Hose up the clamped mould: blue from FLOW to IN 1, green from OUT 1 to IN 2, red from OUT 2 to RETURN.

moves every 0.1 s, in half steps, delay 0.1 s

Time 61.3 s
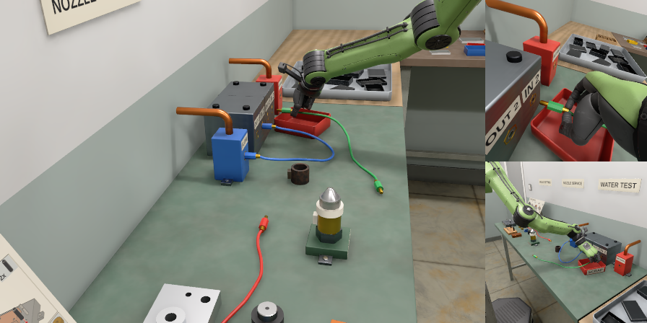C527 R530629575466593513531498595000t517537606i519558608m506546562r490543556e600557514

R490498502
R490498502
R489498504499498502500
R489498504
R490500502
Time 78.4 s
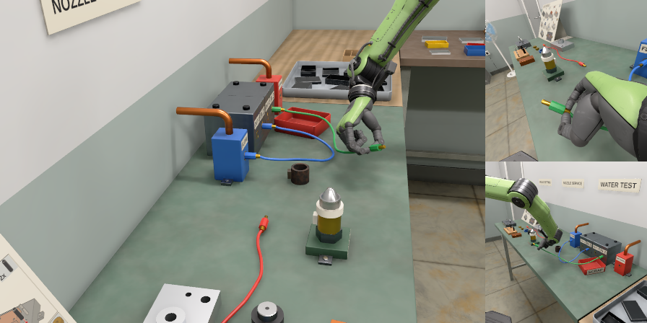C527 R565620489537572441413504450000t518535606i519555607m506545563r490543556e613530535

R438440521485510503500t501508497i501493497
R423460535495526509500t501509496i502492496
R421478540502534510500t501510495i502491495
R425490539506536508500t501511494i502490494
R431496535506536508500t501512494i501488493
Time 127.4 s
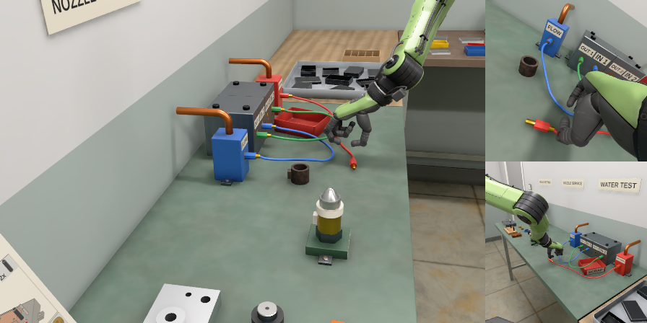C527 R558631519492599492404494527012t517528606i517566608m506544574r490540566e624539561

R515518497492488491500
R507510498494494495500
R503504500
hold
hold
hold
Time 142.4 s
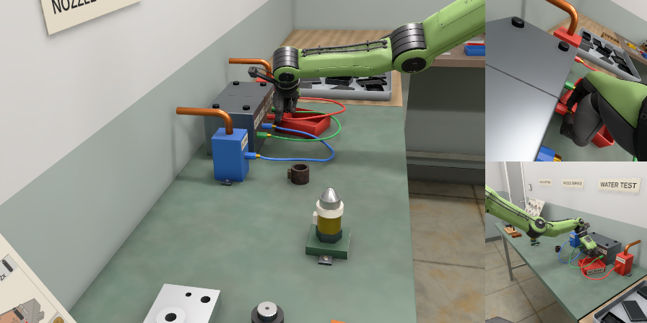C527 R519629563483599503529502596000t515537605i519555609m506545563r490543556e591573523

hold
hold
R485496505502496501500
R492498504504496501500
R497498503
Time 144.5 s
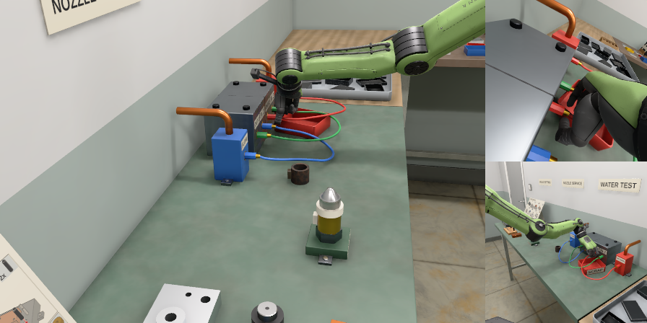C527 R520628563484598507528498596013t517527607i518566608m506543574r490540566e594574525

R531440492514502496500t500501500
R539434491517500496500
R542432491520496498500
R542436488521492503500
R540446484519490503500
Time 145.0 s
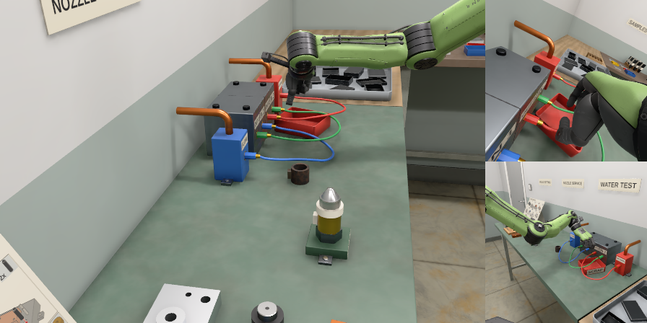C527 R529612561485597521527483595011t517528606i517566608m506543574r490540566e602574533

R533460483514492502500
R519478490507496501500
R507494498503498500500
hold
hold
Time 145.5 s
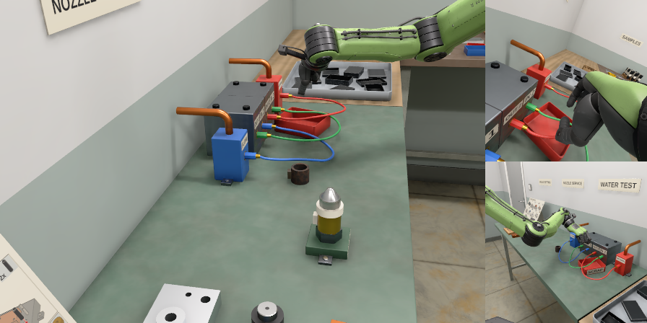C527 R534605559483594529522475594011t517528606i517566608m506543574r490540566e609571540

hold
hold
hold
hold
hold
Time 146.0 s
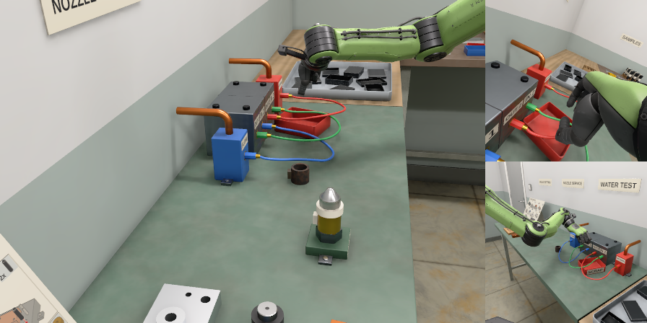C527 R534605559483594529522475594011t517528606i517566608m506543574r490540566e609571540

hold
hold
hold
hold
hold
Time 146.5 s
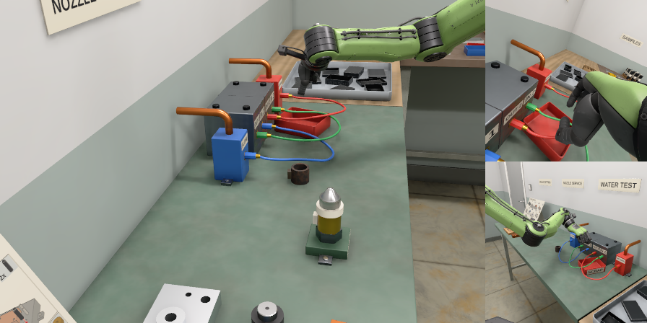C527 R534605559483594529522475594011t517528606i517566608m506543574r490540566e609571540

done
